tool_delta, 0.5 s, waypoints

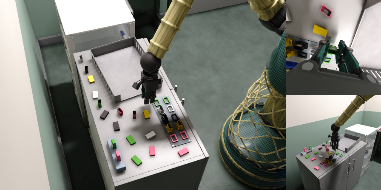R 46 1202 960, -1 100 -1, -32 0 95, 25. Base. Camera 1264, 1 78 63, 100 -2 0

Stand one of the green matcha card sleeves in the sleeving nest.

R470494502500499499498 B500500500
